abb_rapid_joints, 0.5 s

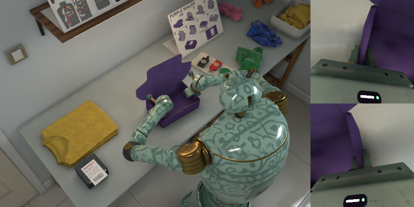R joints 71 33 -75 109 79 -107 105, 530 -121 24, 38 0 -92, 1 -100 0, 8. L joints 65 32 -69 111 77 -113 106, 523 124 25, 40 1 -92, 2 -100 0, 22. Torso joints 253. Base. Camera -279 664 1422, 50 -34 -80, -56 -83 0
T_ROB_R: MoveAbsJ [71.3,32.6,-75.0,108.7,78.7,-107.3,104.6], vmax, fine, tool0;
T_ROB_R: g_MoveTo 8.5;
T_ROB_L: MoveAbsJ [65.4,32.0,-68.6,111.0,77.0,-113.3,106.4], vmax, fine, tool0;
T_ROB_L: g_MoveTo 22.2;
Set_torso [253.2];
Set_base [0.0,0.0,0.0];

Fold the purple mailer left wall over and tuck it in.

T_ROB_R: MoveAbsJ [70.8,32.9,-75.1,109.3,76.6,-106.6,104.9], vmax, fine, tool0;
T_ROB_R: g_MoveTo 0.0;
T_ROB_L: MoveAbsJ [65.3,32.2,-68.7,111.4,76.1,-113.1,106.4], vmax, fine, tool0;
T_ROB_L: g_MoveTo 0.0;
